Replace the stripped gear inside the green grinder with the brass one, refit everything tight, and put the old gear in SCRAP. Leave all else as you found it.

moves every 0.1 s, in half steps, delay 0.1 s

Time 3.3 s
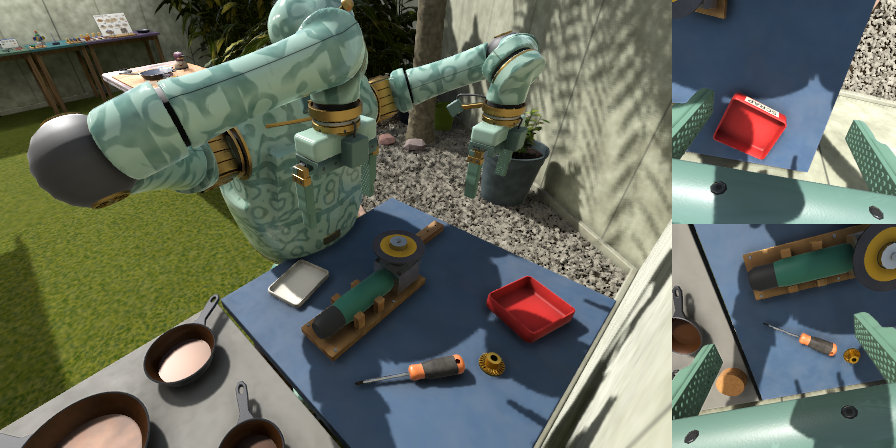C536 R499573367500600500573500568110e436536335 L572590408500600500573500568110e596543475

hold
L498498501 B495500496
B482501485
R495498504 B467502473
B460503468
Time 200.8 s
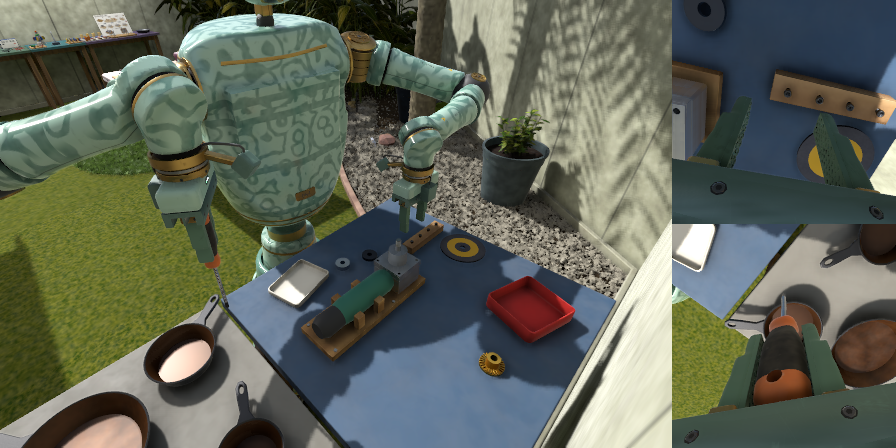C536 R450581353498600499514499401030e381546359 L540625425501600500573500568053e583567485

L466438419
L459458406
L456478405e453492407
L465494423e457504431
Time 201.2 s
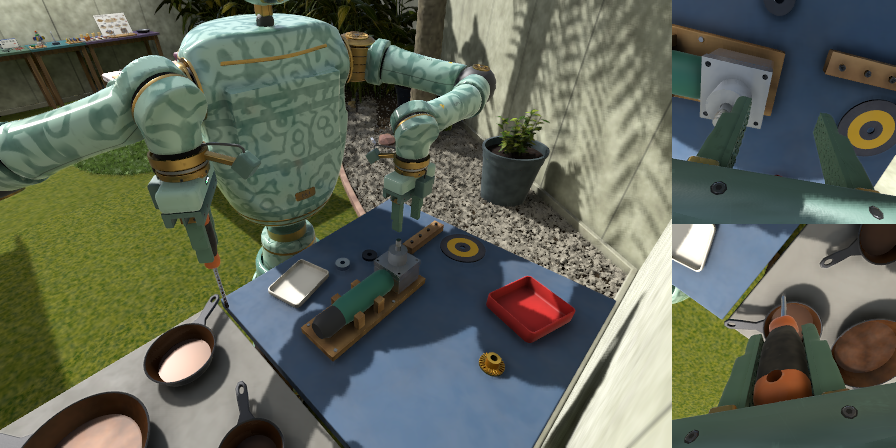C536 R450581353498600499514499401030e381546359 L533613407501600500573499568053e578558466

L477500449e468506454
L488508474
L497518491
L499522498
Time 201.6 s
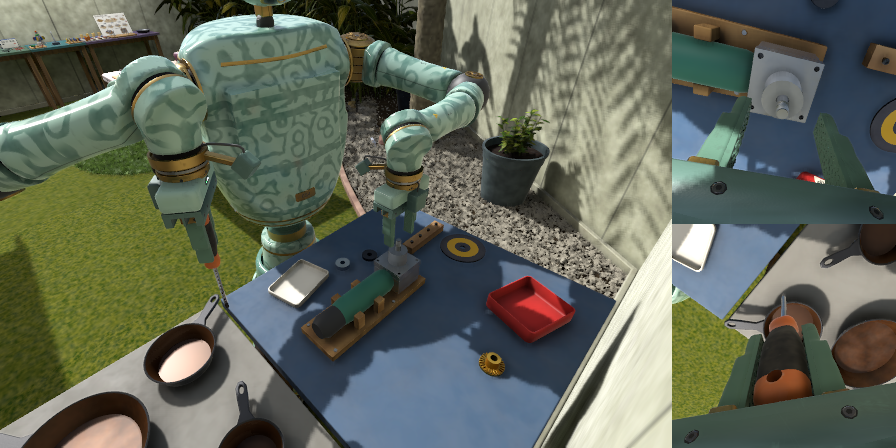C536 R450581353498600499514500401030e381546359 L528614397501600500573499568053e571559455

L501520502
L501512502
hold
hold
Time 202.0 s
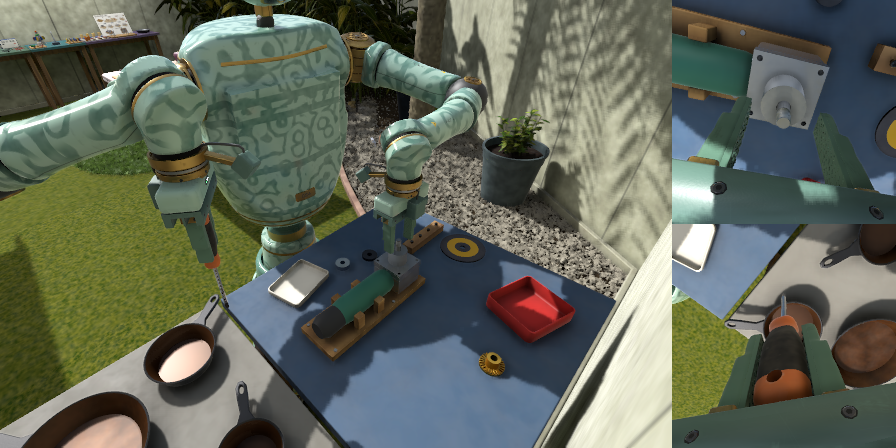C536 R450581353498600499514500401030e381546359 L528618397501600500573499568053e570562455

hold
L498506501
L498514501
L498524501
L501530502
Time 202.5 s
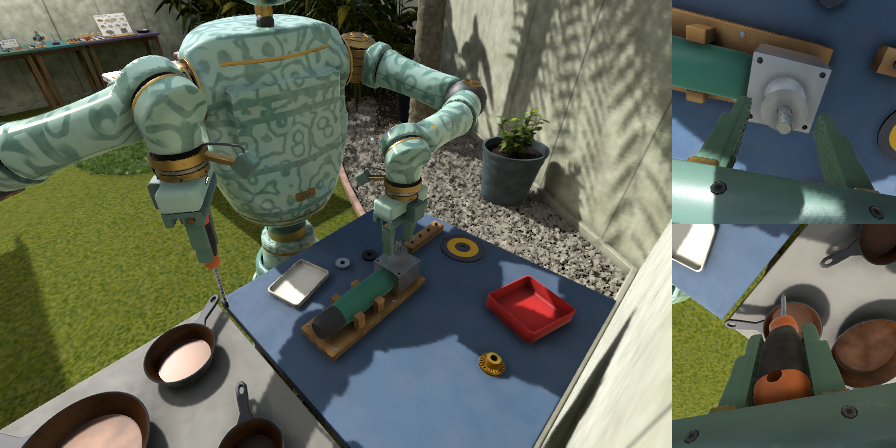C536 R450581353498600499514500401030e381546359 L528620397501600500573500568053e570563455

L501526502
L500518500
hold
hold
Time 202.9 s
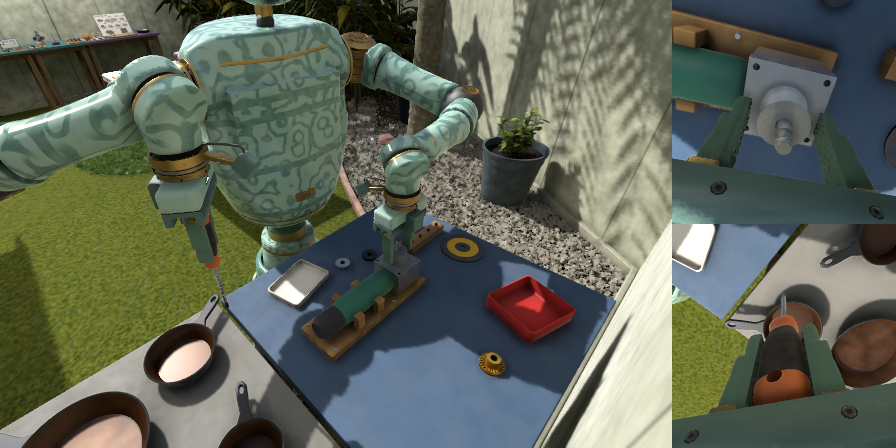C536 R450581353498600499514500401030e381546359 L528625397501600500573499568053e569566456

L499498503500500500460
L499498503500500500460
L500500500500500500460
L500500500500500500490
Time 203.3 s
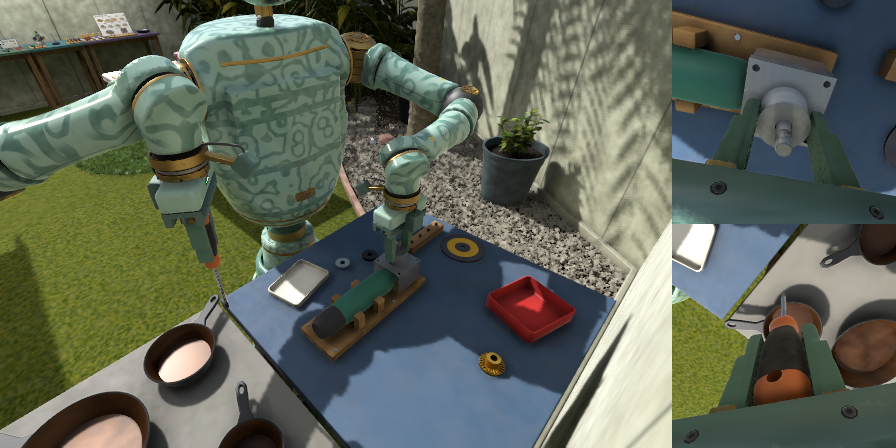C536 R450581353498600499514500401030e381546359 L528625397501600500573500568039e569566456

L500500500500500500490
L500500500500500500490
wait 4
L500496500
L500490500
L500480500
L499472503
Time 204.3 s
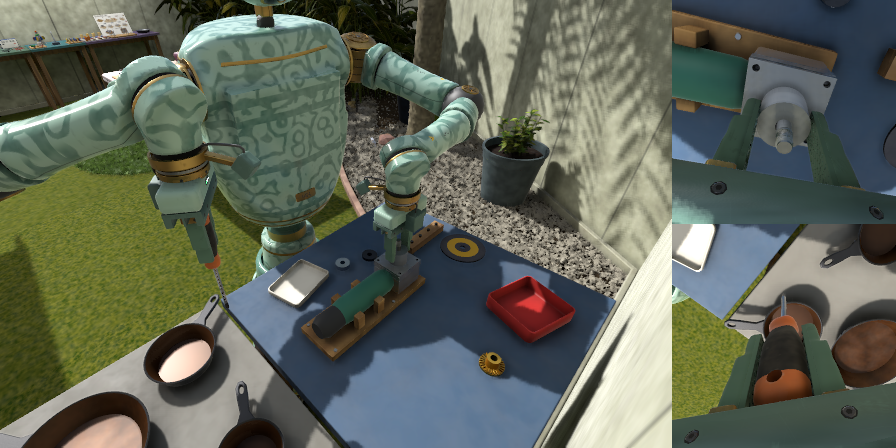C536 R450581352498600499514500401030e381546359 L528624397501600500573499568039e569566456

L499468503
L500468500
L500462500
L500464500
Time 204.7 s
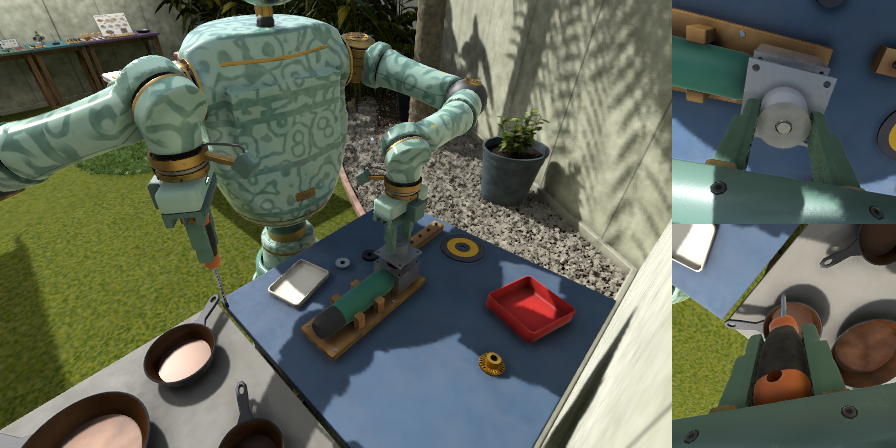C536 R450581352498600499514500401030e381546359 L528618397501600500573500568039e570562455

L498474501
L499488503
L501494502
hold
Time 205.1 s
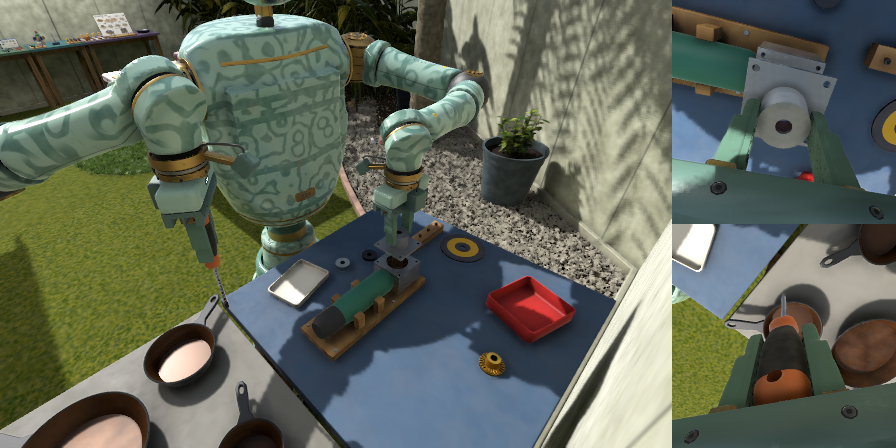C536 R450581353498600499514500401030e381546359 L528613397501600500573500568039e571558455

hold
L500488500
L500478500
L499474503e499492498
L500478500e500494500
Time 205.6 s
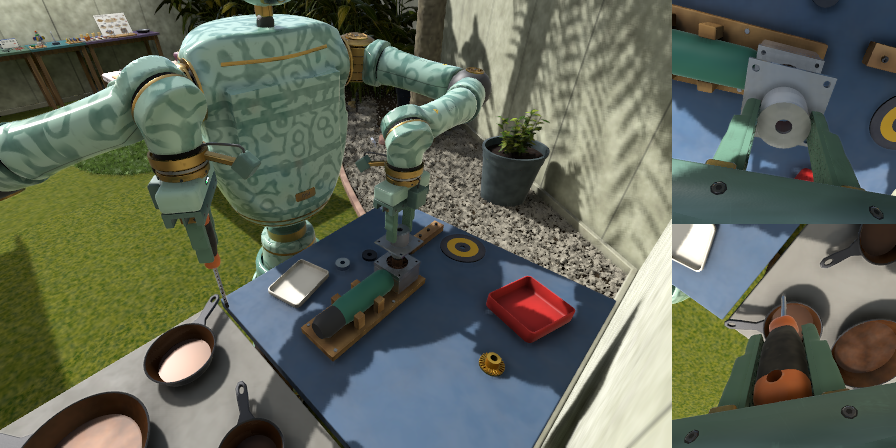C536 R450581353498600499514500401030e381546359 L528610397501600500573500568039e571556455

L511488494
L524494485
L544498469
L562502456
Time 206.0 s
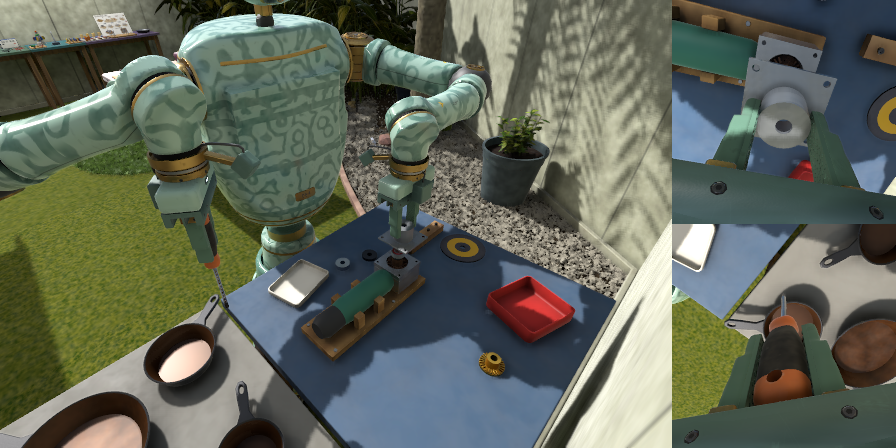C536 R450581353498600499514499401030e381546359 L531608395500600500573499568039e571555455

L573516449
L576532446
L565550452497502499500
L553564463
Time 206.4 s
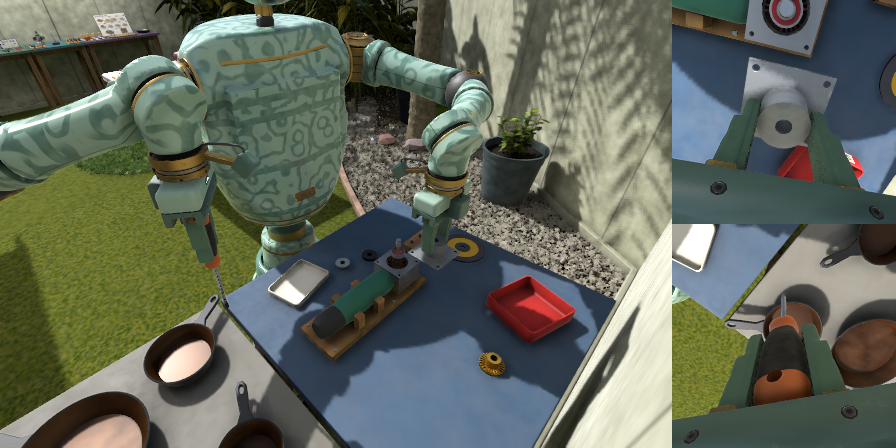C536 R450581353498600499514499401030e381546359 L546612385500600501573499568039e569558452

L533568479
L514568491
L503570497
L500568500
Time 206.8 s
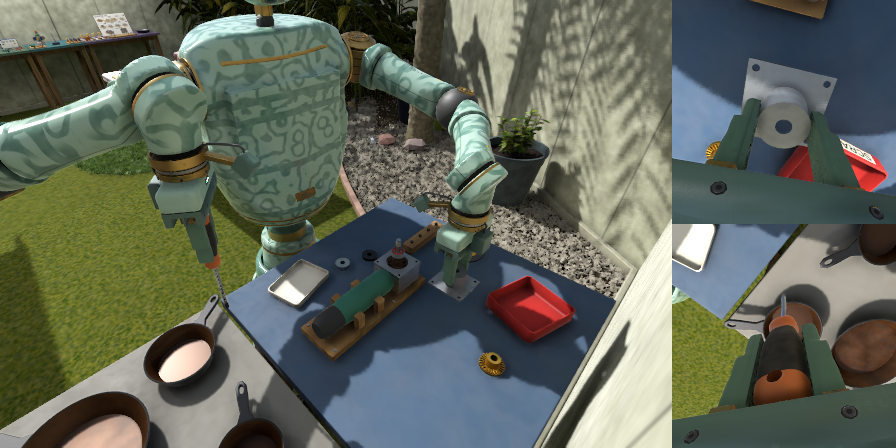C536 R450581353498600499514500401030e381546359 L554628379500600500573499568039e563568450

L498560501
L498546501
L498530501
L498514501
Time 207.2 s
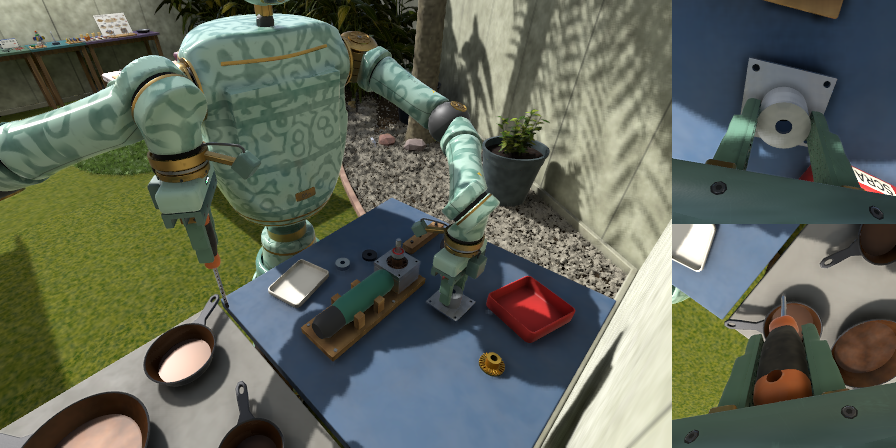C536 R450581353498600499514500401030e381546359 L554640379500600500573500568039e561573450

L499506503
hold
hold
L500498500
L500500500500500500514
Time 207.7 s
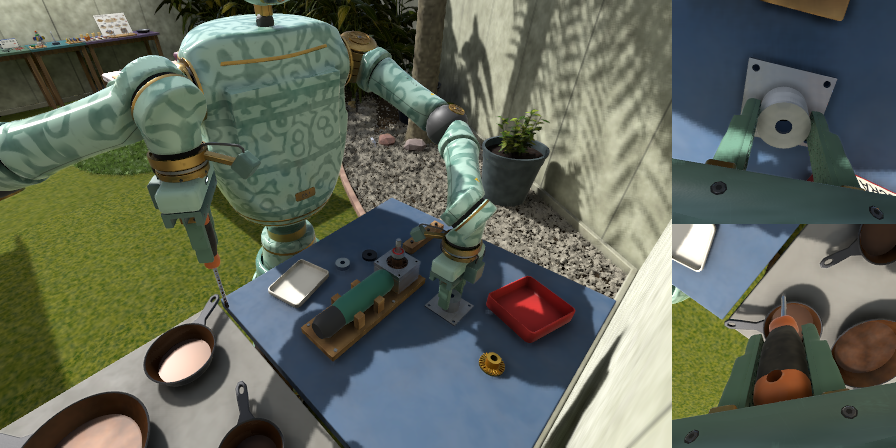C536 R450581353498600499514500401030e381546359 L554642379501600500574499568039e560574450

hold
hold
hold
L501496502
L501488502
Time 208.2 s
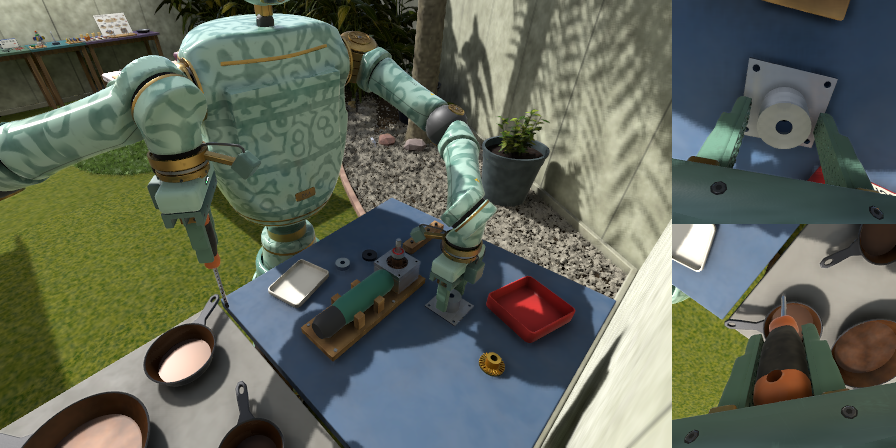C536 R450581353498600499514500401030e381546359 L554642379501600500574499568053e560574450

L500476500
L500458500
L497446503500500500488
L486438509
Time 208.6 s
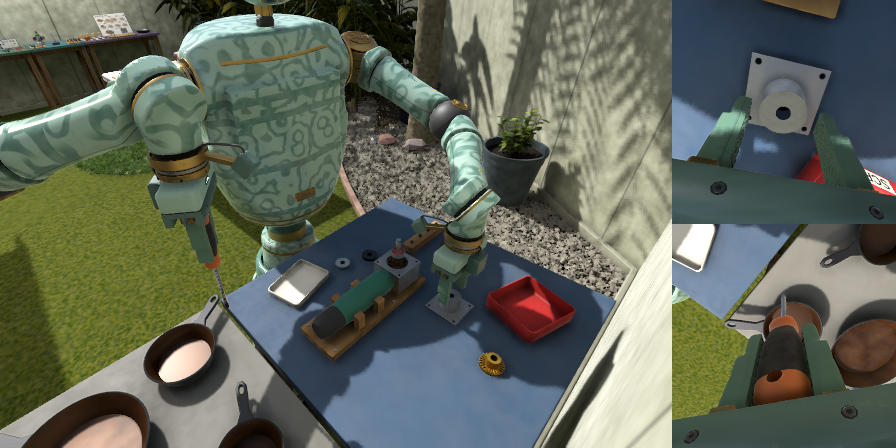C536 R450581353498600499514500401030e381546359 L554635379501600500573500568053e562572450

L473434521
L449432536
L427436551
L418446560
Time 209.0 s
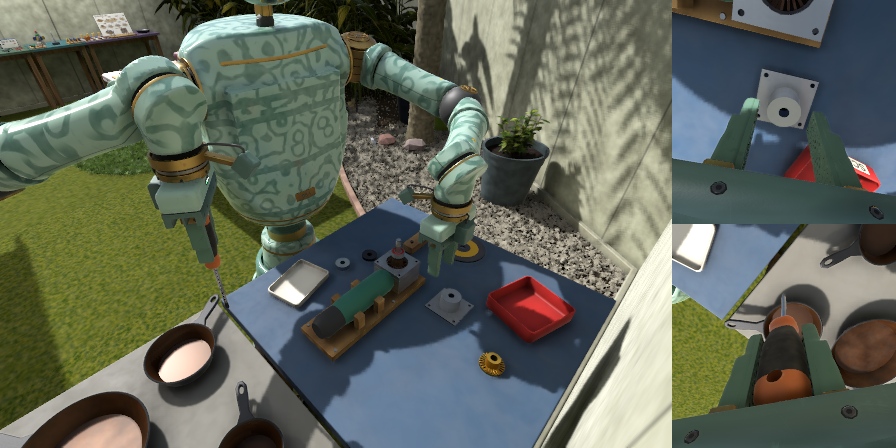C536 R450581353498600499514500401030e381546359 L545621385501600499573500568041e567565453

L420456560
L436474547
L454494532
L475512518
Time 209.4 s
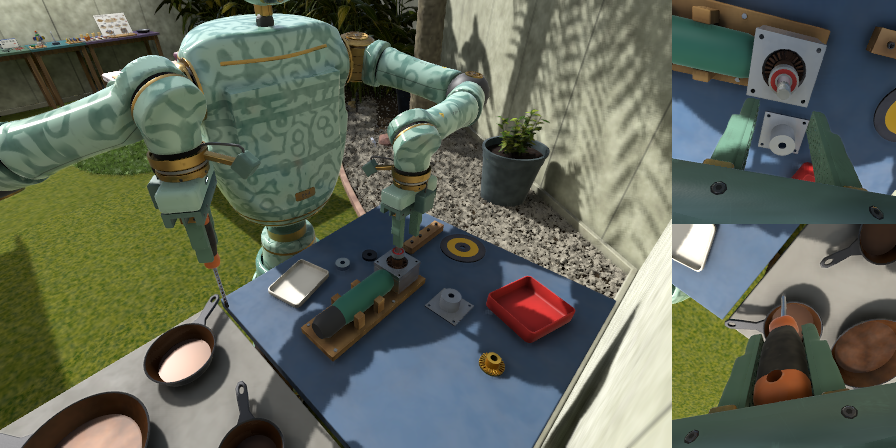C536 R450581353498600499514500401030e381546359 L530613396501600499573500568041e571559455

L491522505
L499524503e494526500
L499522503e496522501
L498512501e498510501
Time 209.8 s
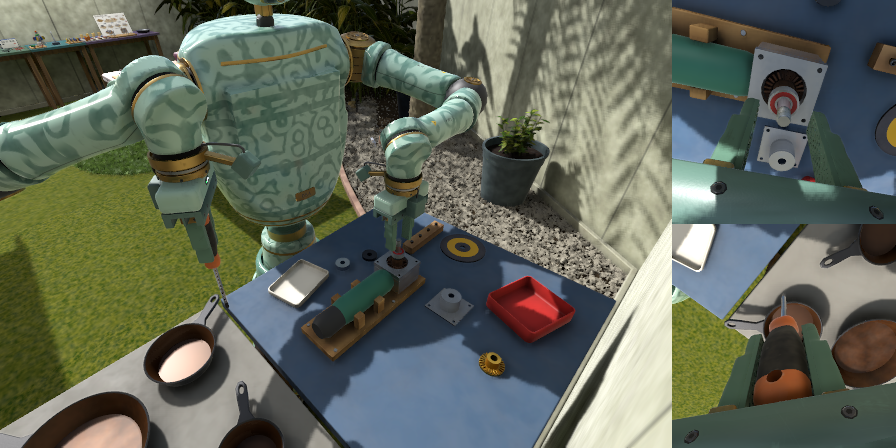C536 R450581353498600499514500401030e381546359 L528618397501600500573499568041e570562455

hold
hold
hold
L501512502
L501524502
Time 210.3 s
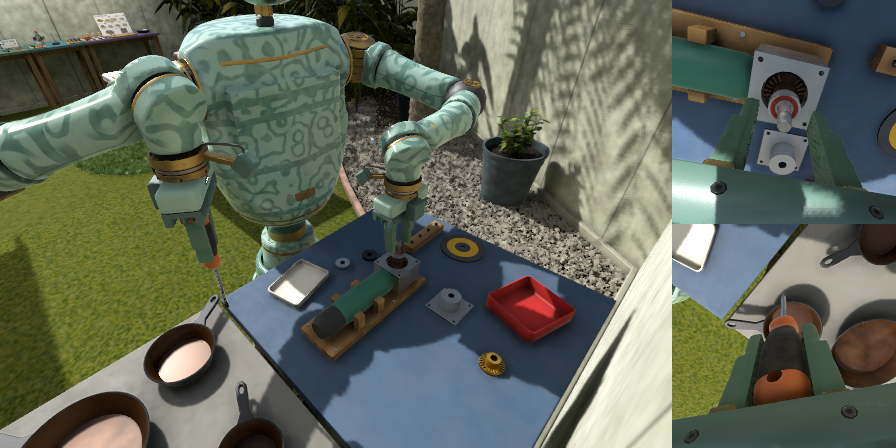C536 R450581353498600499514500401030e381546359 L528619397501600500573500568041e570563456

L501524502
L500520500
L500510500
hold
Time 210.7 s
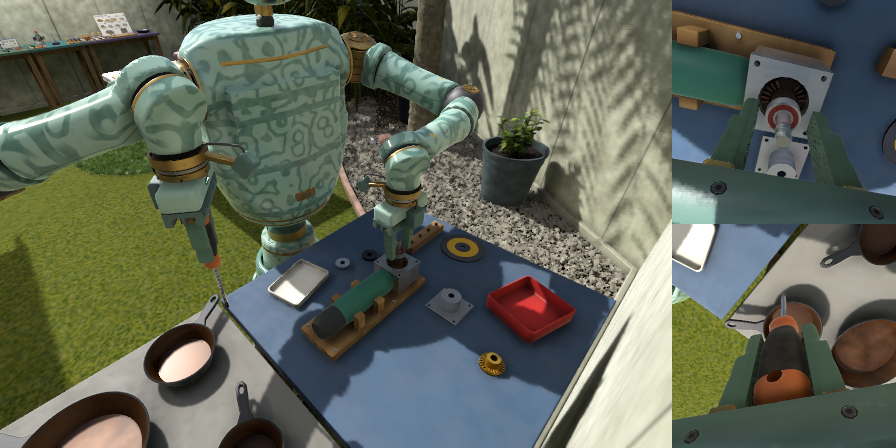C536 R450581353498600499514500401030e381546359 L528624397501600500573500568041e569566456

hold
L498500501500500500460
hold
hold
hold
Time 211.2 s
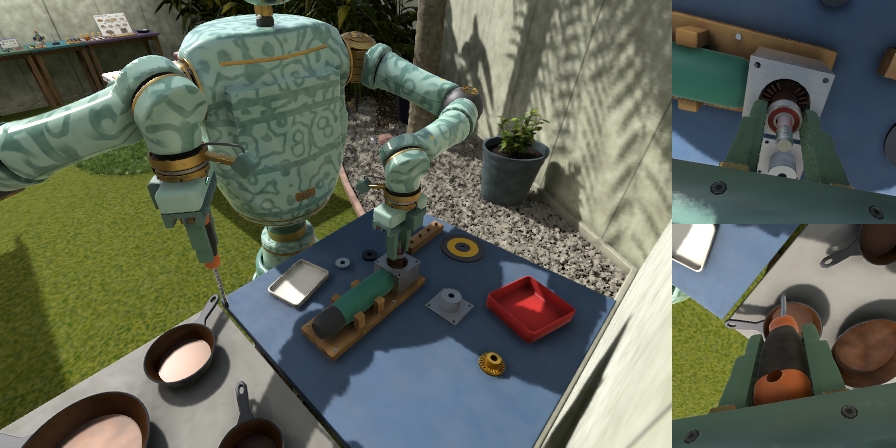C536 R450581353498600499514500401030e381546359 L528624397501600500573500568027e569567456

L501498502
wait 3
L500496500
L500492500
L500486500
L500480500
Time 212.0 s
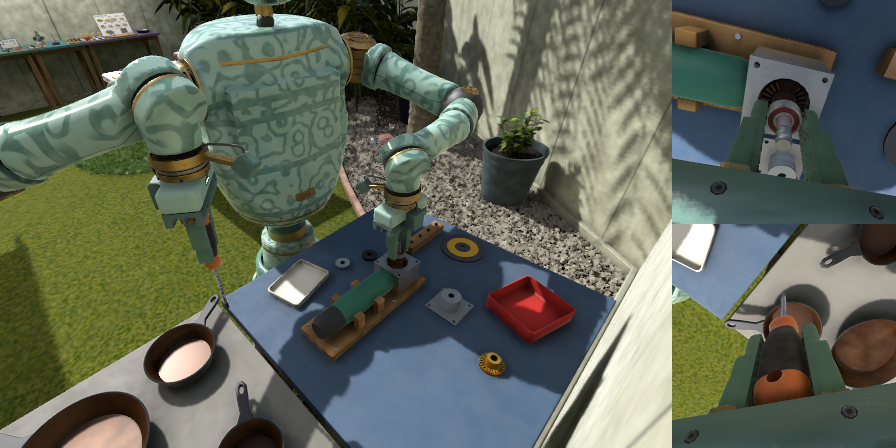C536 R450581352498600499514500401030e381546359 L528624397501600500573500568027e569566456

L500472500
L500464500
L500460500
L500462500
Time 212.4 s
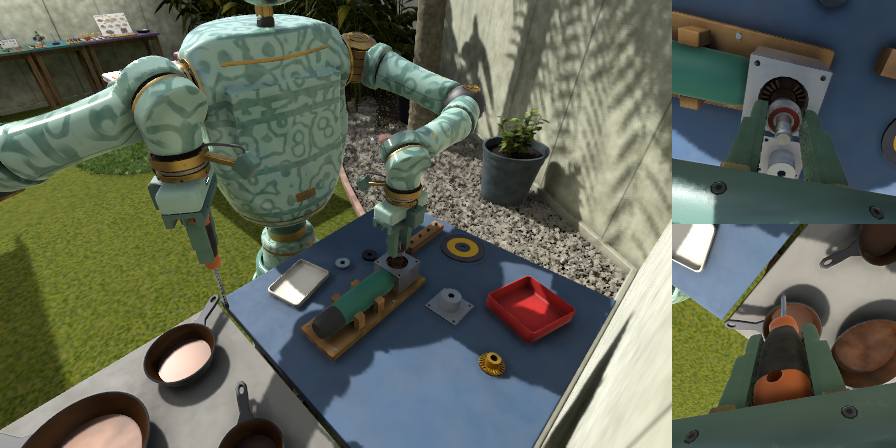C536 R450581352498600499514500401030e381546359 L528622397500600500573499568027e570565456

L500466500
L501458502
hold
L500492500
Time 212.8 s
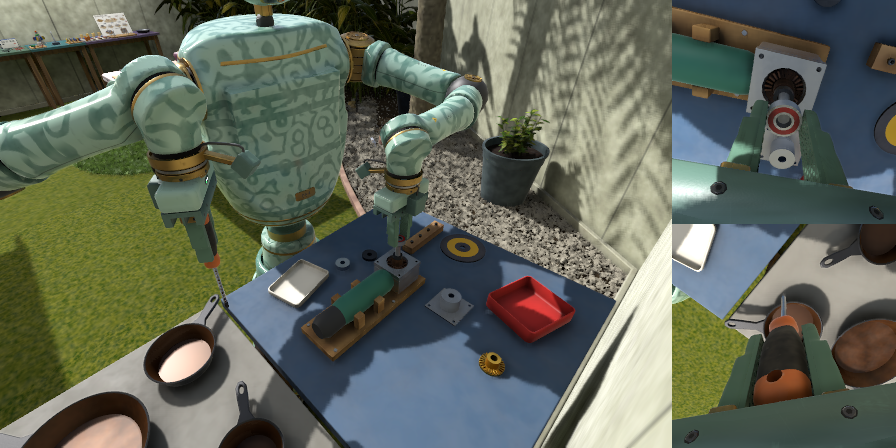C536 R450581353498600499514499401030e381546359 L528615397501600499573500568027e571560455

L501508502
hold
hold
L498492501
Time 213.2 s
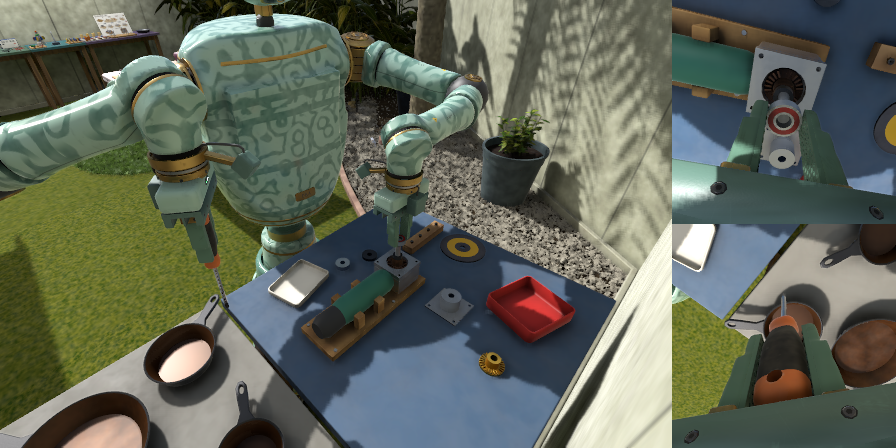C536 R450581353498600499514500401030e381546359 L528616397501600500573500568027e571560455

L498482501
L498478501
L503480503
L514486510
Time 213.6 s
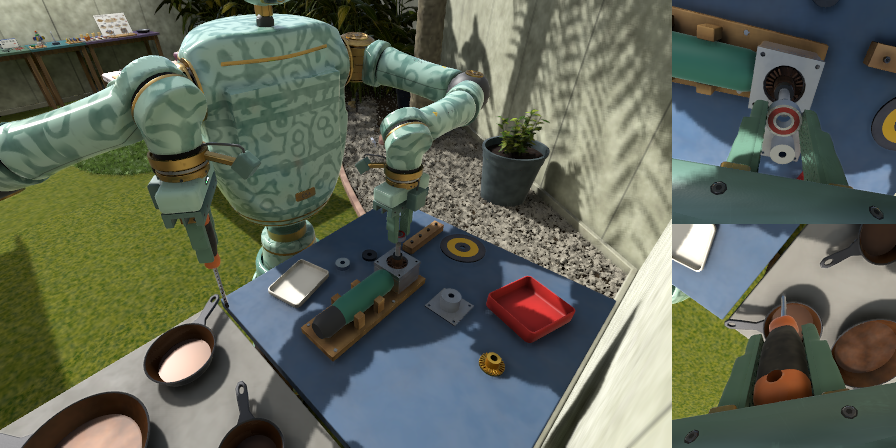C536 R450581353498600499514500401030e381546359 L528612397501600500574500568027e571557455

L527504520e516510526
L551512534e528518547
L573516548
L577536552
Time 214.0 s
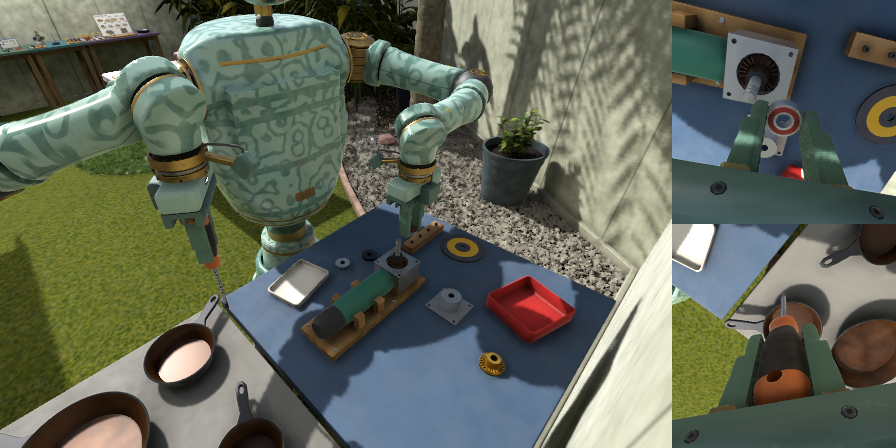C536 R450581352498600499514500401030e381546359 L537613403500600500573500568027e575559461

L571558546
L548568531
L526574518
L510576509
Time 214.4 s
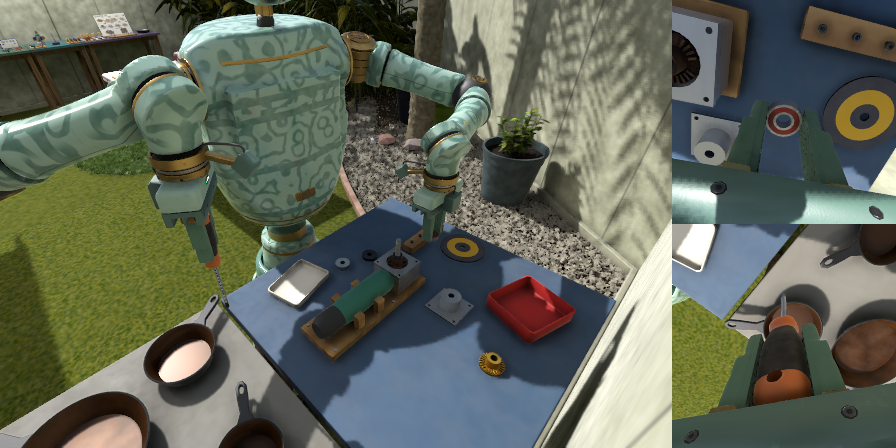C536 R450581353498600499514500401030e381546359 L550626411500600500574500568027e580566476

L501572504
L500566500
L500554500
L498536501
